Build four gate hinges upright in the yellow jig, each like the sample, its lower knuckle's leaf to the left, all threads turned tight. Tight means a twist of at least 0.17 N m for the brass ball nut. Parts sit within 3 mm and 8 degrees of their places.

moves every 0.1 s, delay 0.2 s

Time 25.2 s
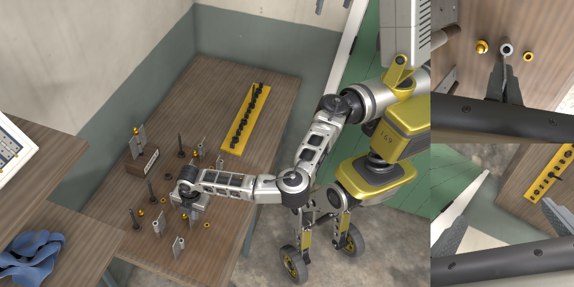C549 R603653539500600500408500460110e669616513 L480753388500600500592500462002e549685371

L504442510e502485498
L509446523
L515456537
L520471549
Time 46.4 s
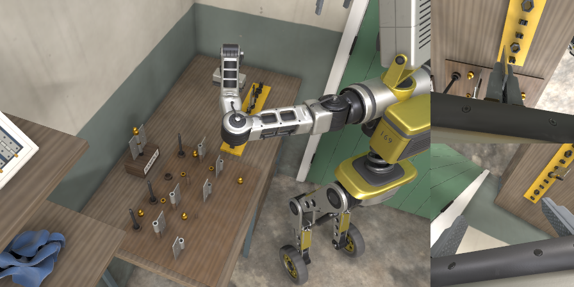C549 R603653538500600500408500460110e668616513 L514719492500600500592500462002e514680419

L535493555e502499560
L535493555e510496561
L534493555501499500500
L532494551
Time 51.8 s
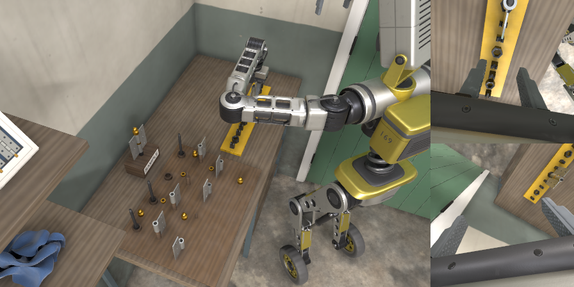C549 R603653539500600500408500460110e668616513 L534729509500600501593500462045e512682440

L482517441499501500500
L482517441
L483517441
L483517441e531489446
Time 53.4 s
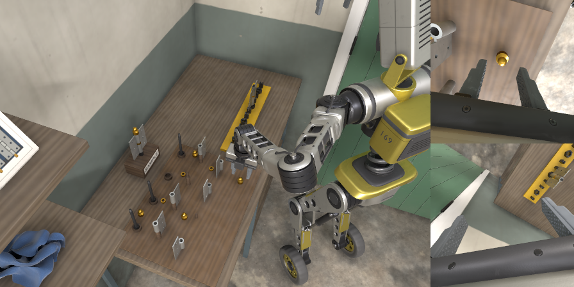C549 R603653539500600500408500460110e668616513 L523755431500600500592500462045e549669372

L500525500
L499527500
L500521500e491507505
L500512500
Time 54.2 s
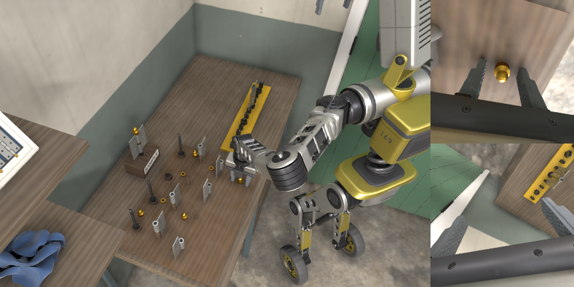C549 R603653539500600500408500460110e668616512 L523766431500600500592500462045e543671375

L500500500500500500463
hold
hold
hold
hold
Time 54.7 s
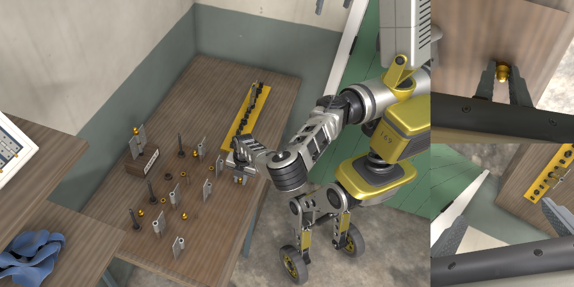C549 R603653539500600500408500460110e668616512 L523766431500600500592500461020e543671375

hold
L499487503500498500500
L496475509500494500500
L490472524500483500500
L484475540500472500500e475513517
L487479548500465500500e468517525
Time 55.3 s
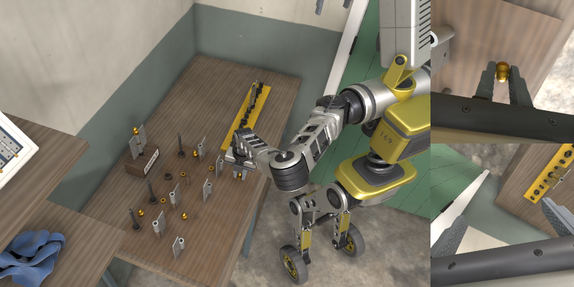C549 R604653538500600500408500460110e668616512 L522759434500600500595500468020e545670374

L494483549500463500500
L504485547500463500500
L510486546500463500500
L513486546501463501500
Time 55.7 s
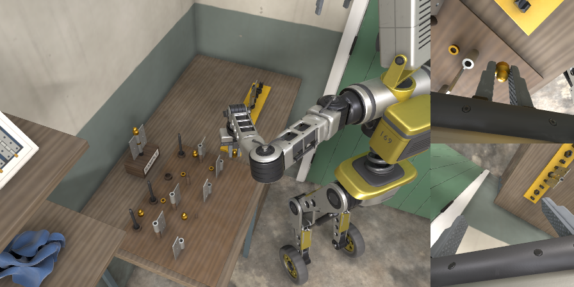C549 R603653539500600500408500460110e668616512 L518751454500600500598500519020e532676384

L513486546501463501500
L514485546500462500500
L513485545500462499500
L513486545500463500500
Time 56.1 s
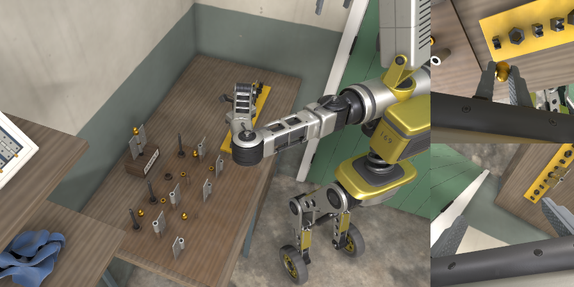C549 R603653538500600500408500460110e668616512 L523745474500600500574500567020e521679400

L514486545500463500500e486502548
L514485546501463500500e490498548
L513485546501463500500e494496548
L513486545500463500500
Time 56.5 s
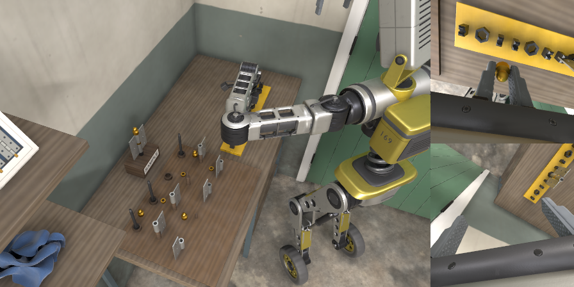C549 R603653538500600500408500460110e668616512 L529738494500600500527500596020e514681421

L513486545500462500500
L514486546500462500500
L513486545500463500500
L512486543501466500500
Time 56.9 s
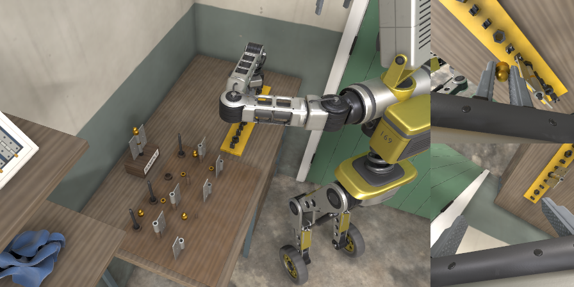C549 R603653539500600500408500460110e668616512 L535732513500600500472500596020e513680442

L511489537501470500500
L508500525501479501500
L504509513500489501500
L501509505500496500500
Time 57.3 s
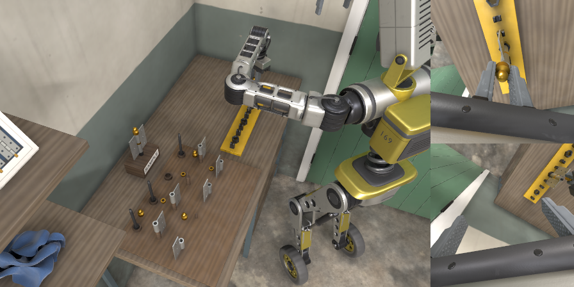C549 R603653539500600500408500460110e668616512 L540727531500600500431500572020e517678461

hold
hold
L500500499500500500500
hold
L500505499
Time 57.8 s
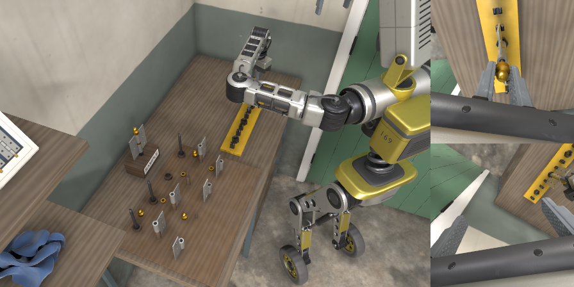C549 R603653538500600500408500460110e668616512 L541730533500600500427500568020e518679464

L500509499
L499510500
L499508501
L500505500
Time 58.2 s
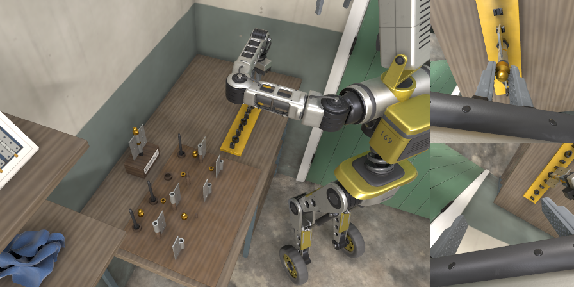C549 R603653539500600500408500460110e668616512 L541733532500600500426500568020e518680464

hold
hold
hold
L500502500500524500500
L500502500500548500500e499496500
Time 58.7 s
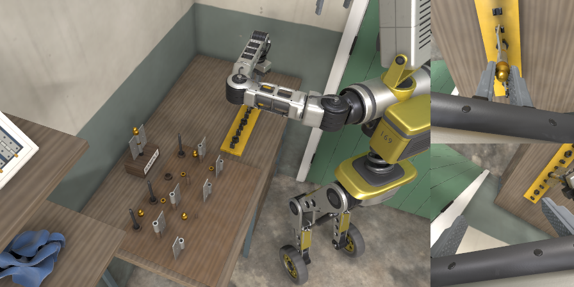C549 R604653538500600500408500460110e668616512 L541734533500600500426500568020e518681464

L500502500500558500500
L500502500500559500500
L500502500500559500500
L500502500500559500500
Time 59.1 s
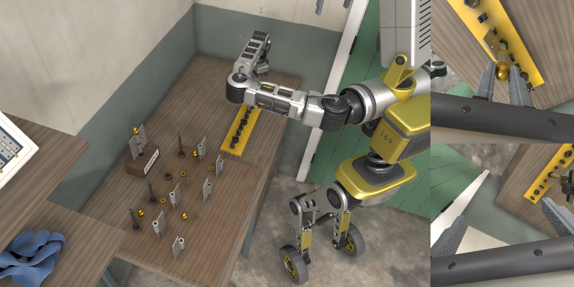C549 R604653538500600500408500460110e668616512 L541734533500600500473500596020e518680464

L500502500500559500500
L500502500500559500500
L500502500500559500500
L500502500499559500500
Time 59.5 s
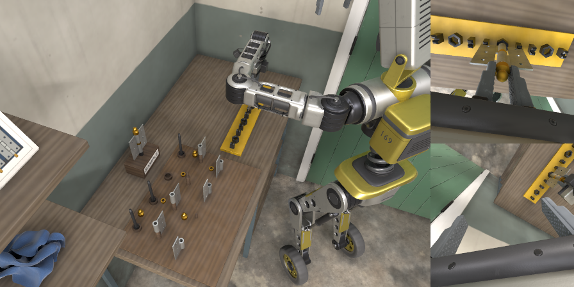C549 R604653538500600500408500460110e668616512 L541734533500600500565500576020e518680464

L500502500499559500500
L500502500500559500500e500498501
L500502499500560500500
L500502500500560500500
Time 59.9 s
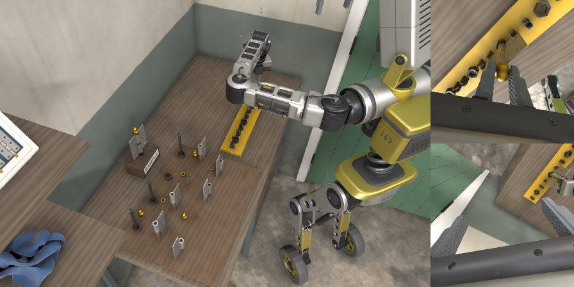C549 R604653538500600500408500460110e668616512 L541734533500600500599500510020e518681464

L500502500499559500500
L500502500499559500500
L500502500500559500500
L500502500500559500500
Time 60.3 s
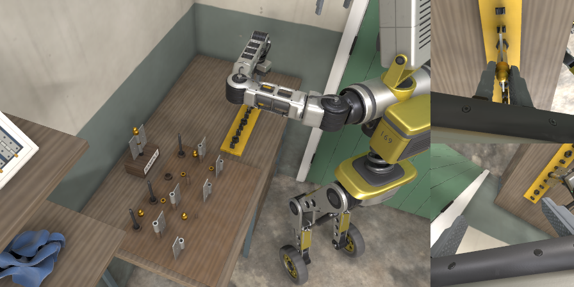C549 R604653538500600500408500460110e668616512 L541734533500600500572500430020e518680464

L500502500500559500500e500498501
L500502500499559500500
L500502500499559500500
L500502500500559500500
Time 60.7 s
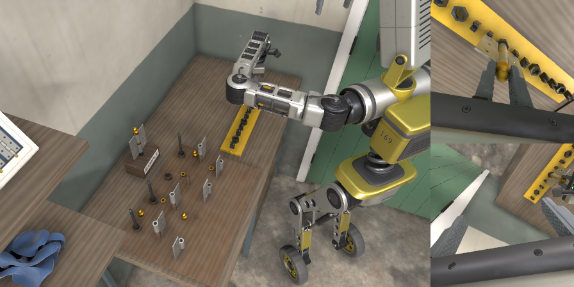C549 R604653538500600500408500460110e668616512 L541734533500600500493500400020e518680464

L500502500500560500500
L500502500500560500500
L500502500500559500500
L500502500500555500500e500498501
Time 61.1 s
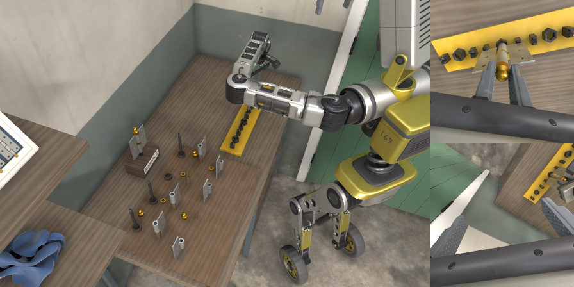C549 R604653538500600500408500460110e668616513 L541734533500600500419500442020e518681464

L500502500500535500500
L500502500500513500500
hold
hold
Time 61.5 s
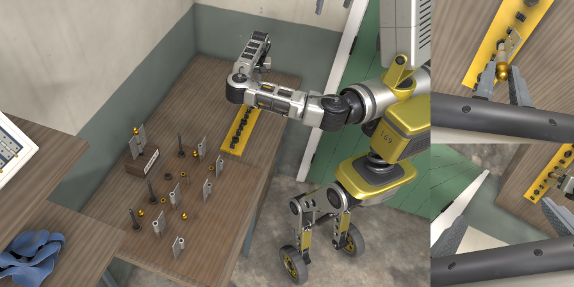C549 R604653538500600500408500460110e668616513 L541734533500600500400500510020e518680464

L500500500
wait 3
L500500500500500500511
hold
hold
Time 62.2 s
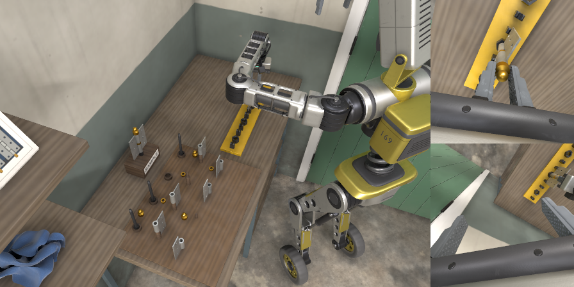C549 R603653539500600500408500460110e668616513 L541734533500600500401500512020e518680464

hold
L500500500500491500500
L500501500500469500500
L500502500500449500500
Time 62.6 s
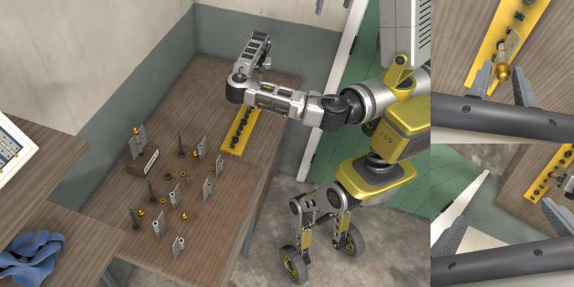C549 R603653539500600500408500460110e668616513 L541734532500600500401500511031e518680464

L500501500500442500500
L500500500500441500500
L500500500500441500500
L500500500500441499500e500498501
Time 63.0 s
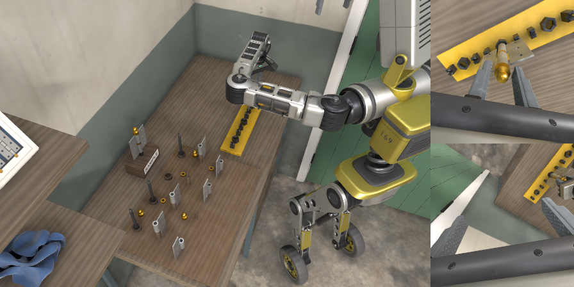C549 R603653539500600500408500460110e668616513 L541735532500600500419500441031e518681464

L500500500500440499500
L499500500500440500500
L500500500500441500500
L500500500500441500500
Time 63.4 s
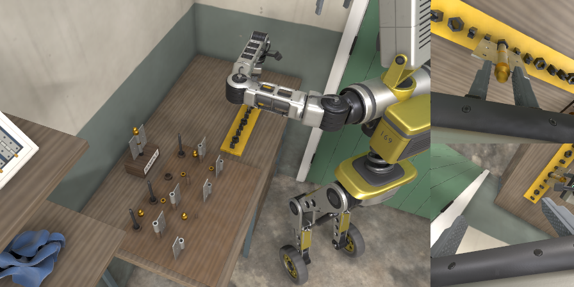C549 R603653539500600500408500460110e668616513 L541735532500600500495500400031e518680464

L500500500500441500500
L500500500500441500500e500498501
L500500500500441500500
L500500500500441500500
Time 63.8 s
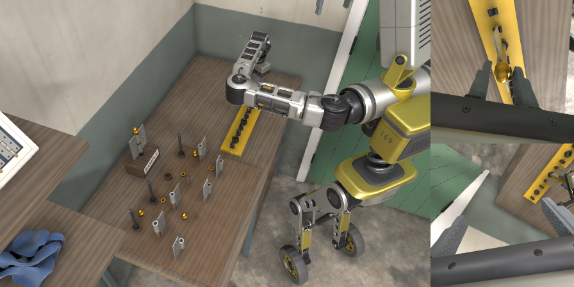C549 R603653539500600500408500460110e668616513 L541735533500600500574500432031e518681464

L500500500500440500500
L500500500500440500500
L500500500500441500500
L500500500500441500500e500497501
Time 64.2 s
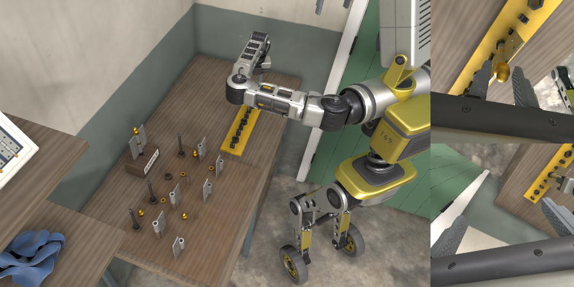C549 R603653539500600500408500460110e668616512 L541734533500600500599500514031e518681464

L500500500500441500500
L500499500500441500500
L500500500499441500500
L500500500499440500500
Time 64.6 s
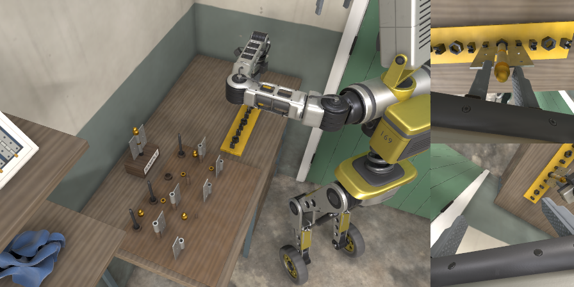C549 R603653538500600500408500460110e668616512 L541734533500600500552499585031e518680464

L500500500500440500500
L500500500500441500500
L500500500500441500500e500497501
L500500500500450500500
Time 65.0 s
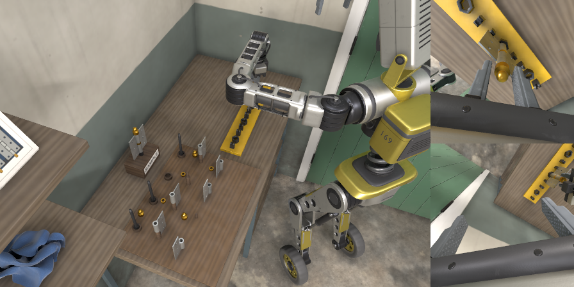C549 R603653539500600500408500460110e668616513 L541734533500600500466500594031e518681464

L500499500500473500500
L500500500500492500500
L500500500500499500500
hold
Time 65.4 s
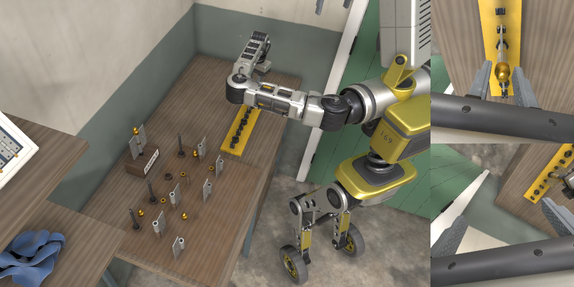C549 R603653539500600500408500460110e668616513 L541734532500600500421500561031e518680464

L500500500500500500469
hold
hold
hold
L500500500500509500500
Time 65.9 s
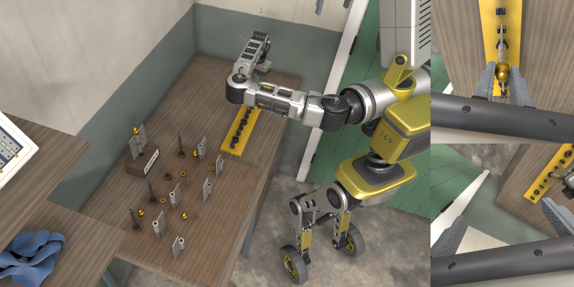C549 R603653539500600500408500460110e668616513 L541734533500600500420500561021e518680464

L500500500500532500500
L500500500500551500500
L500500500500558500500
L500500500500559500500
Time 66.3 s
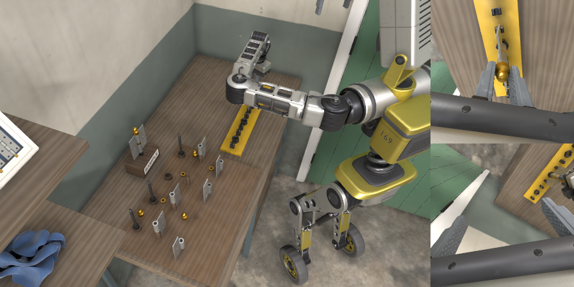C549 R603653539500600500408500460110e668616513 L541734533500600500435500576021e518681464

L500500500500560500500
L500500500500560500500
L500501500500559500500e500497501
L500501500500559500500
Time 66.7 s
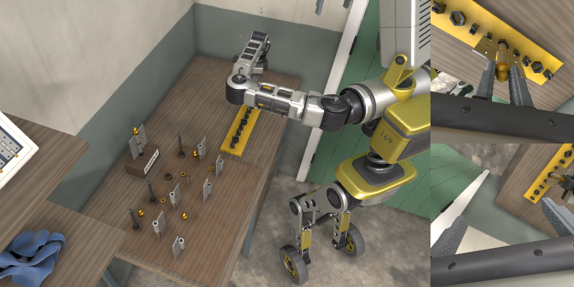C549 R603653539500600500408500460110e668616513 L541734533500600500517500599021e518681464

L500501500500559500500
L500501500500560500500
L500501500500560500500
L500501500500559500500
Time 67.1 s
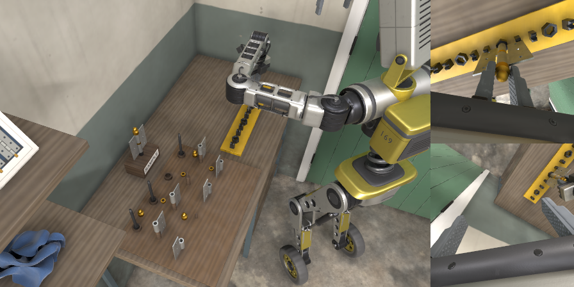C549 R604653538500600500408500460110e668616513 L541734533500600500587500550021e518681464

L500501500500559500500
L500501500500559500500
L500501500500559500500e500497501
L500501500500560500500
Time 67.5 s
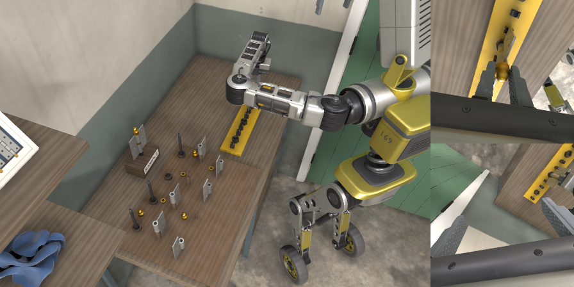C549 R604653538500600500408500460110e668616512 L541734533500600500593500464021e518681464

L500501500500560500500
L500501500500559500500
L500501500500559500500
L500501500500559500500
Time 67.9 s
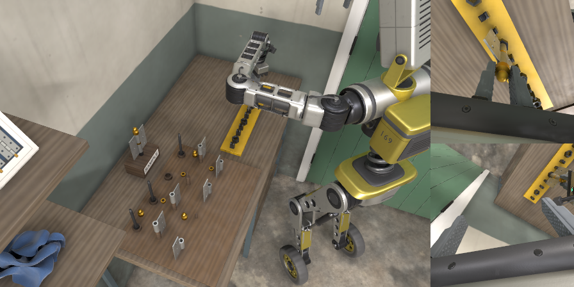C549 R603653538500600500408500460110e668616512 L541734533500600500531500405021e518681464

L500501500500560500500
L500501500500560500500e500497501
L500501500500559500500
L500501500500559500500
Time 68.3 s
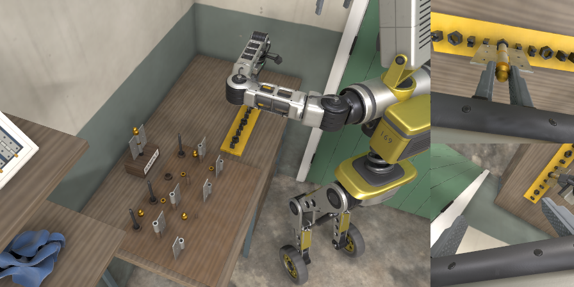C549 R603653538500600500408500460110e668616512 L541734533500600500437500422021e518680464

L500501500500559500500
L500501500500550500500
L500501500500528500500
hold
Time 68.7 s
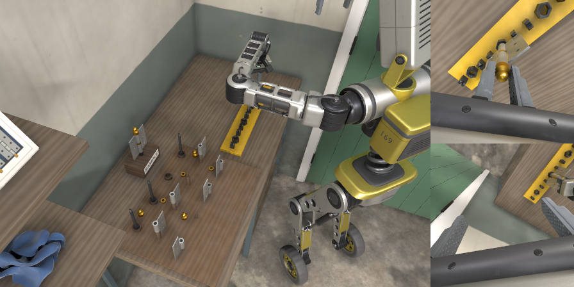C549 R603653538500600500408500460110e668616513 L541735533500600500401500488021e518680464

hold
L500500500500500500510
hold
L500500500500498500500
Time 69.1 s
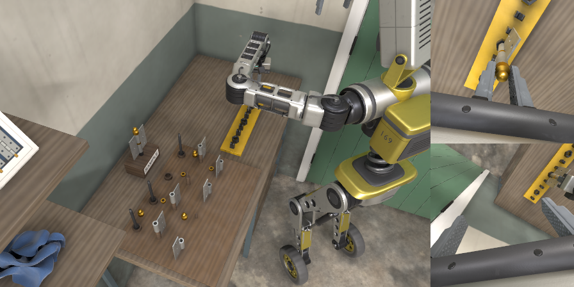C549 R604653538500600500408500460110e668616513 L541735533500600500401500512022e518681464

L500500500500480500500
L500500500500457500500
L500500500500444500500
L500500500500441500500e500497501
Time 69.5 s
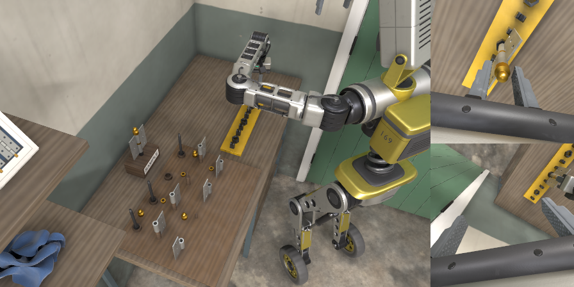C549 R603653539500600500408500460110e668616513 L541735532500600500400500501030e518681464

L500500500500440500500
L500500500500440500500
L500500500500441500500
L500500500500441500500
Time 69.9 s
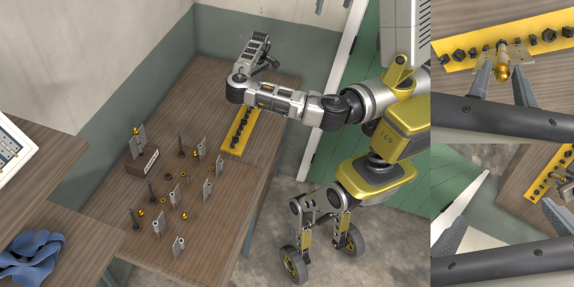C549 R603653538500600500408500460110e668616513 L541735532500600500434500425030e518680464

L500500500500441500500
L500500500500441500500
L500500500500440500500e500497501
L500500500500440500500
